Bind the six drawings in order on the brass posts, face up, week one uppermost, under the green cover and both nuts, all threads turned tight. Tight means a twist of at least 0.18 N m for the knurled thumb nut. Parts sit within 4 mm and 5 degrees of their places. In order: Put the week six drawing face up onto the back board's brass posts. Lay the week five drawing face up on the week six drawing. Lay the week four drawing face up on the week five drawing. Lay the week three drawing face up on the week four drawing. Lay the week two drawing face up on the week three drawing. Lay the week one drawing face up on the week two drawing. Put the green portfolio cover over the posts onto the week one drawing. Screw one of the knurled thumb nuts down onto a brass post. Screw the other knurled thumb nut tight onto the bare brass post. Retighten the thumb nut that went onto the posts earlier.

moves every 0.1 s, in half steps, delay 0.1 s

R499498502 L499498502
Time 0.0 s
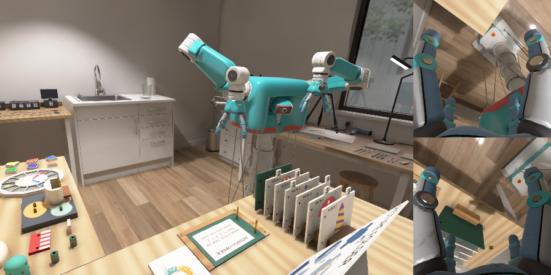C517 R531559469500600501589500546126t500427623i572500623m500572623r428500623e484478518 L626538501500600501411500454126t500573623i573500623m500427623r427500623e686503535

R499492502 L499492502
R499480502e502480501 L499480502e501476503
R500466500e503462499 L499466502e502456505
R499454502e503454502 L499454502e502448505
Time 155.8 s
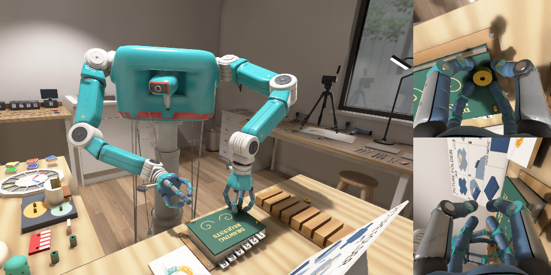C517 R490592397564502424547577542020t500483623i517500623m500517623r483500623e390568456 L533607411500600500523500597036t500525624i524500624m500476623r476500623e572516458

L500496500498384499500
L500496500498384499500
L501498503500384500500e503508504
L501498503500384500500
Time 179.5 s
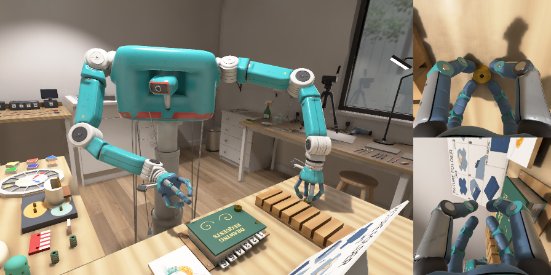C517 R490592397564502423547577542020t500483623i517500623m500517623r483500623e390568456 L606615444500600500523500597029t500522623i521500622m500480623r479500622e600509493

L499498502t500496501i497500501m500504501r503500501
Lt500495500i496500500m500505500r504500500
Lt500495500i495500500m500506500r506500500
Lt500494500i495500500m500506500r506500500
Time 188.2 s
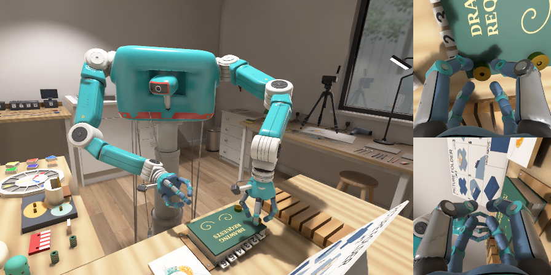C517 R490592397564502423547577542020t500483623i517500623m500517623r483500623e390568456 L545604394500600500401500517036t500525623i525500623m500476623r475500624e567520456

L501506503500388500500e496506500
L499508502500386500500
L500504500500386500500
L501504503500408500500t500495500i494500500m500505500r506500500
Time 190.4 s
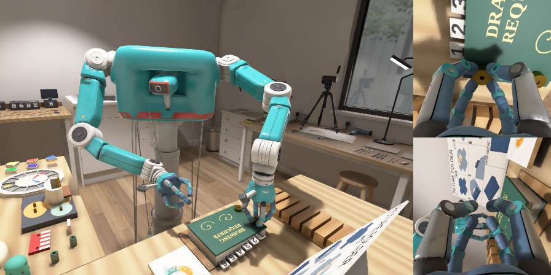C517 R490592397564502423547577542020t500483623i517500623m500517623r483500623e390568456 L545607394500600500402500522020t500517623i517500623m500483623r483500623e566521456

L502496501502614501500
L501494503500614500500e503494499
L502494501500614500500
L500496500502614501500
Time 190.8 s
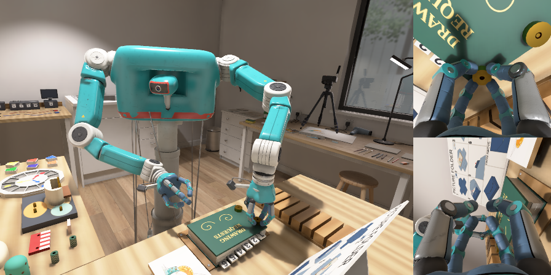C517 R490592397564502424547577542020t500483623i517500623m500517623r483500623e390568456 L545607394500600500444500583020t500517622i517500623m500483623r483500623e566521456

L499496502501614503500
L499494502499614502500e503494499
L499494502500614500500
L499494502500616500500
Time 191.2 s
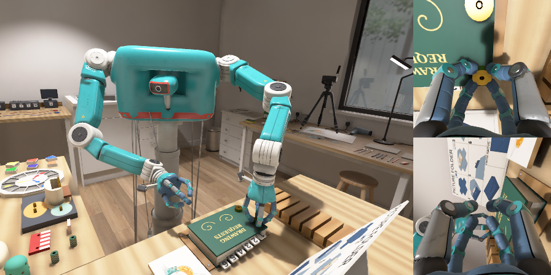C517 R490592397564502424547577542020t500483623i517500623m500517623r483500623e390568456 L546607394500600500527500596020t500517622i517500623m500483623r483500623e566521456

L499496502500616500500
L499496502500614500500e497496496
L499494502500614500500
L499494502500614500500
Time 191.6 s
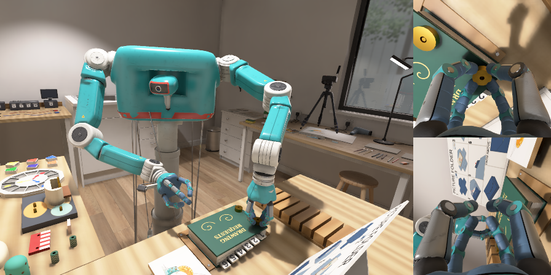C517 R490592397564502423547577542020t500483623i517500623m500517623r483500623e390568456 L546607394500600500595500531020t500517622i517500623m500483623r483500623e566521455

L499494502502614501500
L499496502502614501500e497496498
L499496502500614500500m500515493
L499494502499614502500
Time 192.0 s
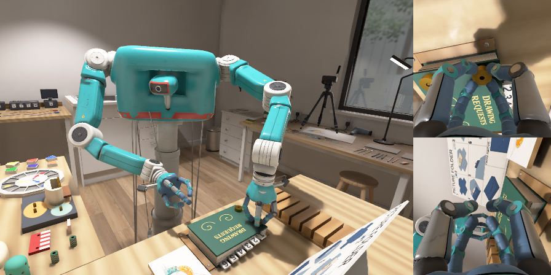C517 R490592397564502423547577542020t500483623i517500623m500517623r483500623e390568456 L546607394500600501585500448020t500517622i517500623m500483623r483500623e565521455

L499494502499614502500t500492497i487500495m500512495r513500494
L499494502500614500500t500497499i496500498m500504498r505500498
L499496502500598500500t500501500i501500500m500499500r499500500e497494496
L499494502500520500500t500502500i502500500m500498500r498500500
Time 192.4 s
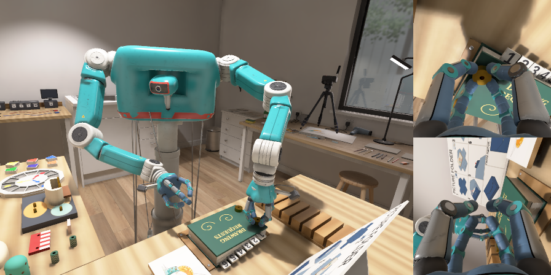C517 R490592397564502423547577542020t500483623i517500623m500517623r483500623e390568456 L546607394500600500526500403021t500517623i517500623m500483623r483500623e565521456

L499494502500434500500t500503500i503500500m500497500r497500500
L499496502500396500500t500504499i503500499m500496499r496500499
L501498503498388499500t500504500i504500500m500496500r495500500
L501498503499388497500i504500500e500498500
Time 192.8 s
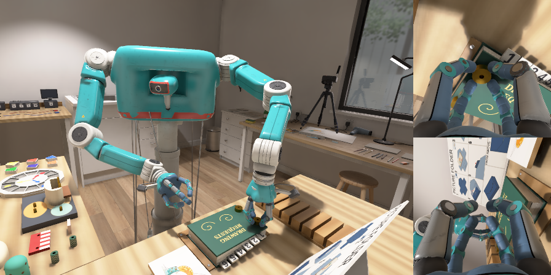C517 R490592397564502424547577542020t500483623i517500623m500517623r483500623e390568456 L545606394500600501550501414027t500520623i520500623m500479623r480500623e565521455

L501498503500388500500
L499496502500388500500t500501500
L499496502500388500500t500501500m500499500e500498500
L499498502500388500500
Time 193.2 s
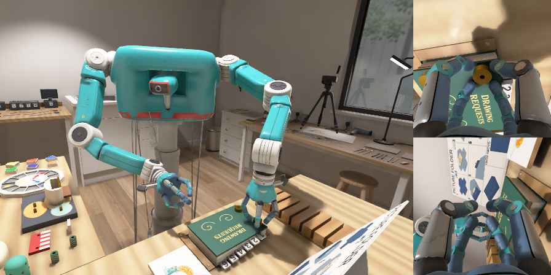C517 R490592397564502424547577542020t500483623i517500623m500517623r483500623e390568456 L546606394500600500600500492033t500523623i524500623m500477623r476500623e566521455

L499498502500388500500
L499498502501388498500
L499496502499388497500e499496497
L499496502498388499500
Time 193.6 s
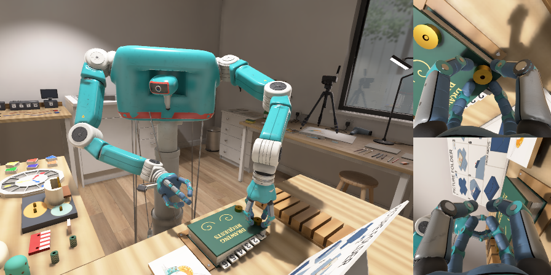C517 R490592397564502424547577542020t500483623i517500623m500517623r483500623e390568456 L545606394500600501572500570034t500524623i524500623m500476623r476500623e565521455

L502496501500388500500
L501498503500388500500
L499498502498388499500e500498500
L499496502498388499500
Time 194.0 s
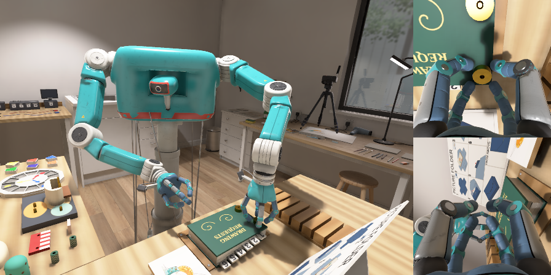C517 R490592397564502423547577542020t500483623i517500623m500517623r483500623e390568456 L545606394500600500495500600034t500524623i524500623m500476623r476500623e566521456

L499496502500388500500
L501498503500388500500
L499498502500388500500e498498499
L499498502500388500500
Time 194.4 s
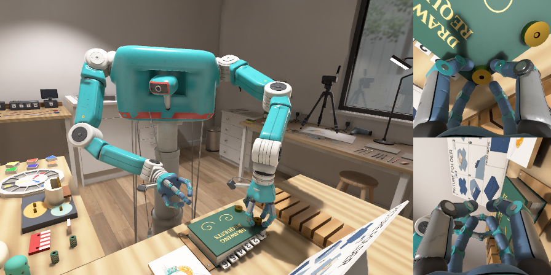C517 R490592397564502423547577542020t500483623i517500623m500517623r483500623e390568456 L545606394500600500428500570034t500524623i524500623m500476623r476500623e566522456

L500496500498390499500
L501496503499388497500
L501496503500388500500t500496500i495500500m500504500r504500500e501498498
L499498502500388500500m500505500r505500500
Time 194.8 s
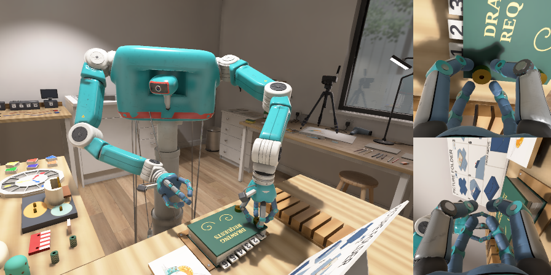C517 R490592397564502424547577542020t500483623i517500623m500517623r483500623e390568456 L546606394500600501402500481034t500524623i524500623m500476623r476500623e566521456

L500496500498396499500t500496500i494500500r505500500
L499498502498436499500t500496500i494500500m500505500r506500500
L501498503500478500500t500496500i494500500m500505500r505500500
L499496502t500496500i499500500m500505500r506500500
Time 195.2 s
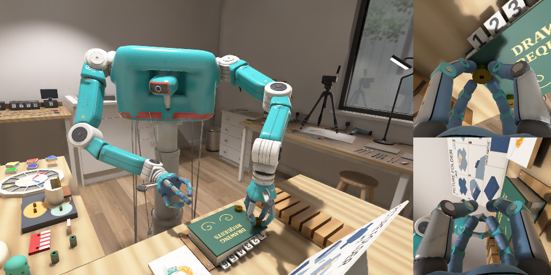C517 R490592397564502424547577542020t500483623i517500623m500517623r483500623e390568456 L546606394500600500430500429024t500519623i519500624m500481623r482500624e566522456

Lt500499499i496500498m500502499r503500498
L499498502500508500500t500495497i490500495m500508496r509500495
L502498501500548500500t500491495i484500492m500514492r514500492
L502496501500590500500t500492496i486500493m500512494r513500494
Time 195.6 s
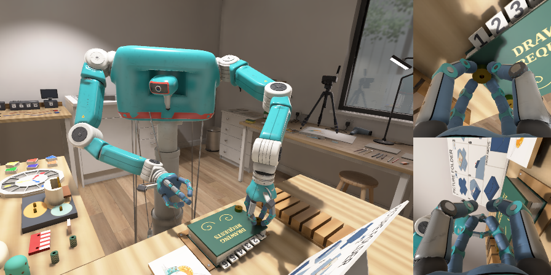C517 R490592397564502423547577542020t500483623i517500623m500517623r483500623e390568456 L546606394500600500425500434022t500518623i518500623m500483623r483500623e566522456

L502496501500610500500t500493497i487500494m500511495e499494497
L502496501500614500500
L502496501500614500500
L502496501502614501500
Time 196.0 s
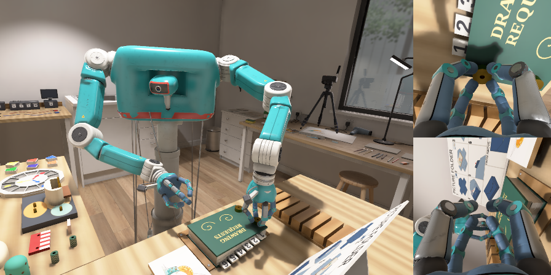C517 R490592397564502423547577542020t500483623i517500623m500517623r483500623e390568456 L546606394500600500401500510021t500518622i517500623m500483623r483500623e566522456

L502496501502614501500e498496499
L502496501499614502500
L501496503499614502500
L501496503500614500500
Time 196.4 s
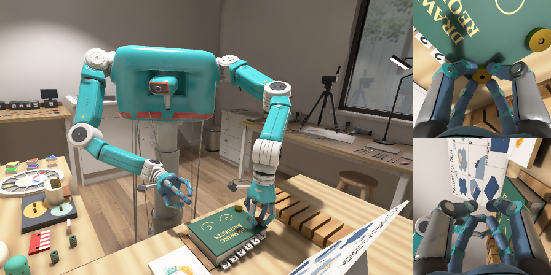C517 R490592397564502423547577542020t500483623i517500623m500517623r483500623e390568456 L546606394500600500444500583021t500518623i517500623m500483623r483500623e566522456

L501496503500614500500t500491496i485500493m500512494r514500493e499494497
L501496503500614500500t500490496i483500492m500514493r515500493
L502496501500614500500t500490495i482500491m500516492r516500491
L501496503500614500500
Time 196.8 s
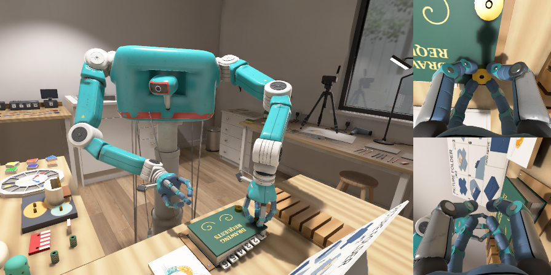C517 R490592397564502423547577542020t500483623i517500623m500517623r483500623e390568456 L546607394500600500516500599021t500517622i518500623m500483623r484500623e566521456

L501496503500614500500t500490495
L501496503500614500500e498494495
L501496503500614500500
L501496503500614500500
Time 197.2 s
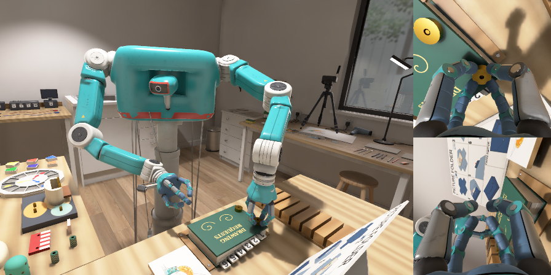C517 R490592397564502423547577542020t500483623i517500623m500517623r483500623e390568456 L546607394500600500586500552020t500517622i517500623m500483623r484500623e566521456

L501496503500614500500
L501496503500614500500
L501496503500614500500e499496497
L502496501500614500500
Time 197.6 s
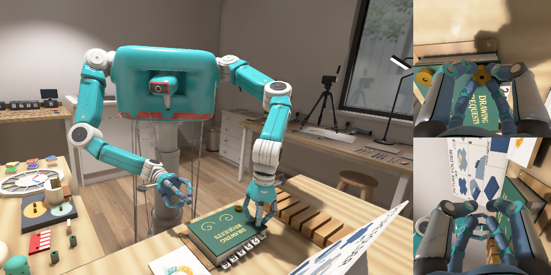C517 R490592397564502424547577542020t500483623i517500623m500517623r483500623e390568456 L546607394499600500595501468020t500517622i517500623m500483623r483500623e566521456

L502496501500614500500
L501496503500614500500t500493497i487500494m500512494r513500494
L501496503500614500500t500497499i495500498m500504498r505500498e499494497
L502496501500598500500t500501500i501500500m500499500r499500500
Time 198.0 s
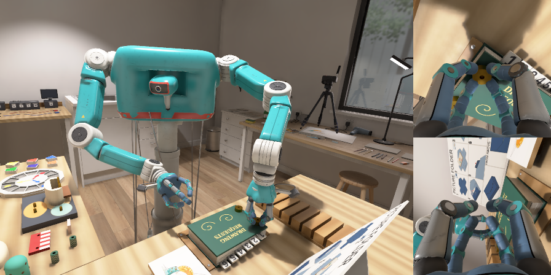C517 R490592397564502424547577542020t500483623i517500623m500517623r483500623e390568456 L546607394500600500537500407020t500517622i517500623m500483623r483500623e566521456

L502496501500518500500t500502500i502500500m500498500r498500500
L501496503500432500500t500503500i503500500m500497500r497500500
L502496501498392499500t500504500i504500500m500496500r496500500
L499498502498384499500t500505500i505500500m500495500r495500499e499498497
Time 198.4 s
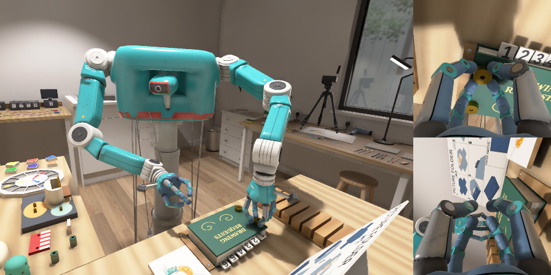C517 R490592397564502423547577542020t500483623i517500623m500517623r483500623e390568456 L546606394500600500533500406026t500520623i519500623m500480623r480500623e566521456

L499498502500384500500t500503500
L497496501500384500500t500502500
L499498502500384500500r499500500
L499498502500386500500i501500500e498500499
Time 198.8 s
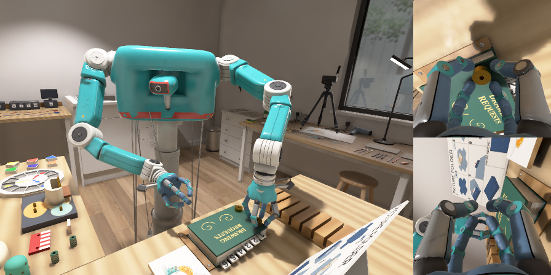C517 R490592397564502423547577542020t500483623i517500623m500517623r483500623e390568456 L546606394500600500590500456034t500524623i523500623m500476623r476500623e566521455

L499498502500386500500
L499496502498384499500
L501498503501384498500
L502496501501384498500e496498495
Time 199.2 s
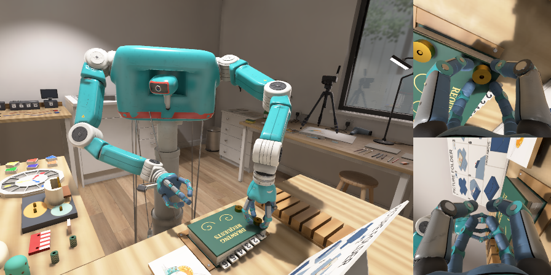C517 R490592397564502423547577542020t500483623i517500623m500517623r483500623e390568456 L546607394500600500592500540034t500524623i524500623m500476623r476500623e566521456

L497496501498384499500
L499496502498386499500
L501498503500386500500
L501498503500384500500e500498500
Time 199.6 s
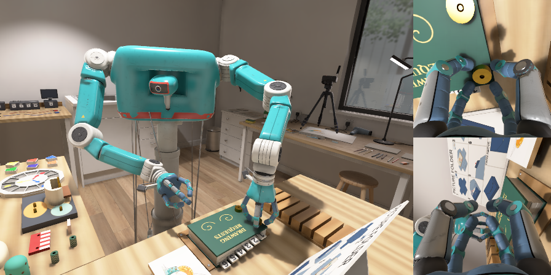C517 R490592397564502423547577542020t500483623i517500623m500517623r483500623e390568456 L546606394500600500527500596034t500524623i524500623m500476623r476500623e566521456

L499496502498384499500
L500496500498384499500
L499498502500384500500
L499498502500384500500e498500499
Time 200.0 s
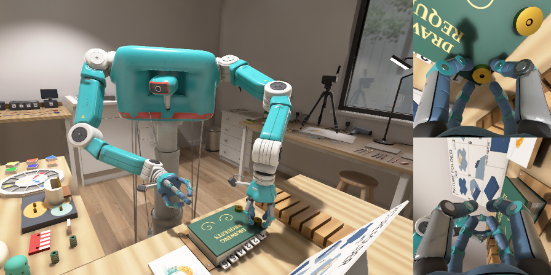C517 R490592397564502423547577542020t500483623i517500623m500517623r483500623e390568456 L546606394500600500443500582034t500524623i524500623m500476623r476500623e566521456

L499496502500386500500
L500496500498386499500
L501498503498384499500
L499498502500384500500t500496500i495500499m500504500r503500500e498498499
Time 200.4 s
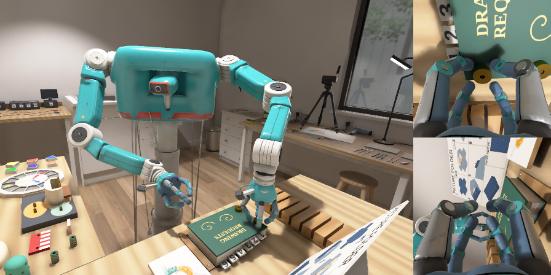C517 R490592397564502423547577542020t500483623i517500623m500517623r483500623e390568456 L546606394500600500400500509034t500524623i524500623m500476623r476500623e566522456

L500496500500384500500i494500499m500505500r504500500
L499496502500392500500t500496500i495500500
L501498503500434500500t500496500i496500500m500505500r504500500
L501496503501478498500t500496500i496500500m500505500r504500500
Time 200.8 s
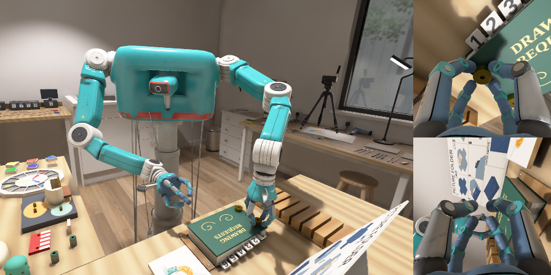C517 R490592397564502423547577542020t500483623i517500623m500517623r483500623e390568456 L546607394499600500432500426026t500520623i519500623m500480623r479500623e566522456

L499496502t500501500i495500500m500505500r504500500
L500498500498500499500t500501500i499500500m500505500r504500500
Lt500497499i497500498m500504498r502500499
Lt500492497i491500495m500510495r509500496
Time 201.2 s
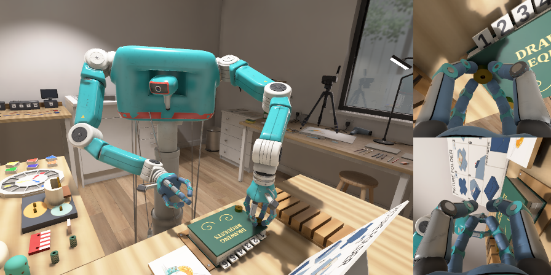C517 R490592397564502423547577542020t500483623i517500623m500517623r483500623e390568456 L546606394500600500436500424024t500520623i518500624m500483624r481500623e566522456

L499498502500508500500t500488495i485500492m500515491r515500492
L500496500502548501500t500491496i488500495m500512494r512500495
L503496499502592501500i489500495r511500495e497496498
L503496499500610500500
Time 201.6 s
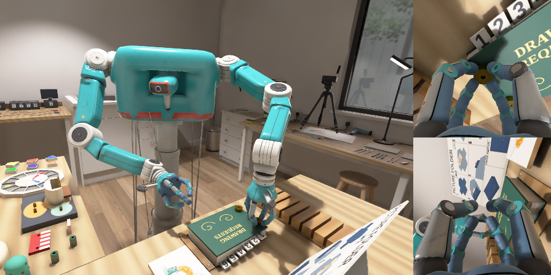C517 R490592397564502423547577542020t500483623i517500623m500517623r483500623e390568456 L546607394500600501424500435021t500518623i516500622m500484623r482500622e566522456

L500496500500612500500
L500496500499614502500t500490496i488500495m500512494r513500494
L500496500499614502500t500491496i490500495m500511495r511500495e499494497
L500496500500614500500
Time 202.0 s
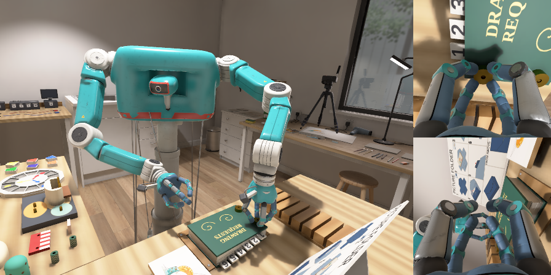C517 R490592397564502424547577542020t500483623i517500623m500517623r483500623e390568456 L546607394500600500401500514021t500518623i516500622m500484623r482500623e565522456

L500496500500614500500i489500495
L499496502500614500500t500490495i488500494m500512494r512500494
L499496502500614500500t500491496i489500495r511500495
L499496502500614500500t500490496i488500495r512500495e499496497
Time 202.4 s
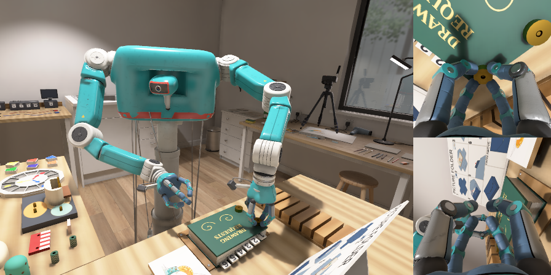C517 R490592397564502423547577542020t500483623i517500623m500517623r483500623e390568456 L546607394500600500446500584021t500518623i517500623m500484623r482500622e565522456

L499496502500614500500
L499496502502614501500i488499494
L499496502502614501500t500491496i489499495m500511495r510499495
L499496502500614500500i489499495r510499495e499494497
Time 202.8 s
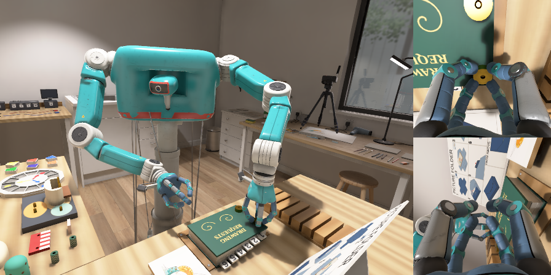C517 R490592397564502424547577542020t500483623i517500623m500517623r483500623e390568456 L546607394500600500529500596021t500518623i517500623m500484623r483500623e565522455

L498496503500616500500i489499495r510499495
L501496503500614500500i489499495r510499496
L501496503499614502500
L500496504500614500500e503496499
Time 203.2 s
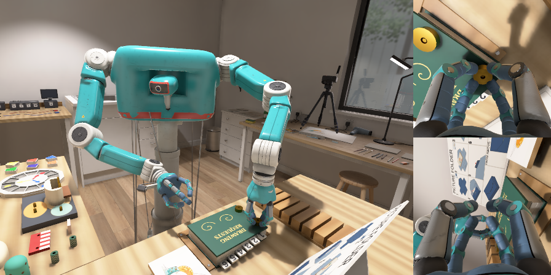C517 R490592397564502424547577542020t500483623i517500623m500517623r483500623e390568456 L545607394500600500596500529021t500518623i517500623m500484623r482500623e566521456

L501496503500614500500i489499495r510499495
L501496503502614501500i489499495r511499495
L501496503502614501500i489499495r511499495
L501496503500614500500i489499495r511499495e499496497
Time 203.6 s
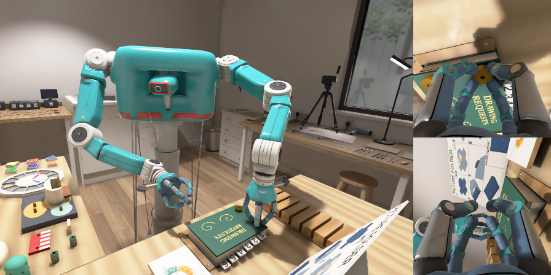C517 R490592397564502423547577542020t500483623i517500623m500517623r483500623e390568456 L546607394500600501584501446021t500518623i516500623m500484623r482500623e565521456

L501496503500614500500t500493497i492499496m500509496r508499496
L501496503500614500500t500498499i497500499m500503499r503500499
L501496503499598502500t500501500i501500500m500499500r499500500
L501496503499518502500t500502500i502500500m500498500r498500500
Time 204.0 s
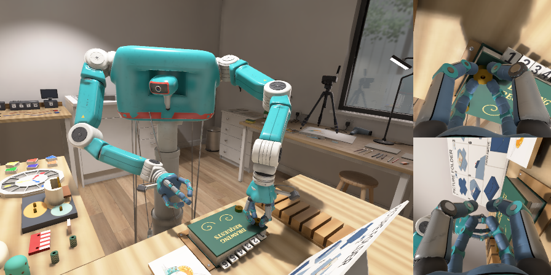C517 R490592397564502423547577542020t500483623i517500623m500517623r483500623e390568456 L546607394500600500515500401022t500519623i517500623m500483623r482500623e566521456

L501498503500432500500t500503500i503500500m500497500r497500500e497496496
L499498502501392498500t500504500i504500500m500496500r496500500
L498496499500386500500t500504500i505500500m500494500r495500500
L498498499498384499500r497500500
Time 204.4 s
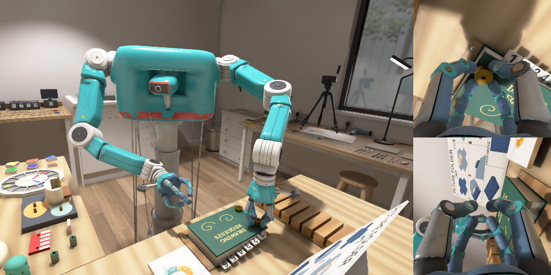C517 R490592397564502423547577542020t500483623i517500623m500517623r483500623e390568456 L546607394500600501559501419029t500523623i520500623m500480623r478500623e565521455

L500498500499384497500i503500500e497500498
L499498502500386500500
L500496500500384500500
L501496503500384500500e500498500
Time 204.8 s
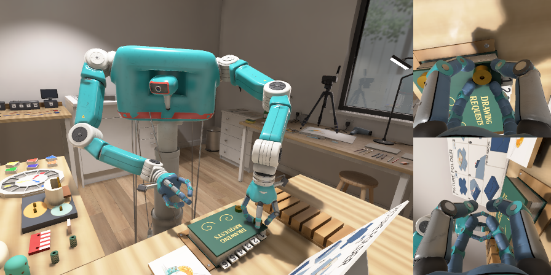C517 R490592397564502424547577542020t500483623i517500623m500517623r483500623e390568456 L546607394500600500600500494035t500525623i524500623m500476623r476500623e565521455

L499498502498384499500
L499496502498384499500
L499498502500384500500
L502496501500384500500e499498497
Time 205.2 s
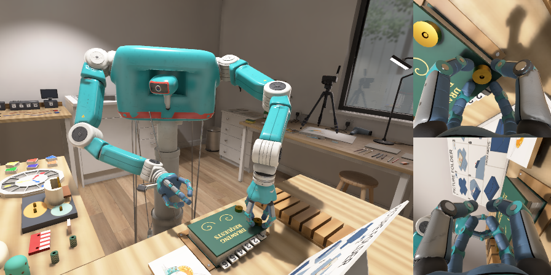C517 R490592397564502423547577542020t500483623i517500623m500517623r483500623e390568456 L546607394500600500576500565035t500525623i524500623m500476623r476500623e565521456

L499496502500384500500
L499496502500386500500
L501498503500386500500
L501498503499384497500e498498499
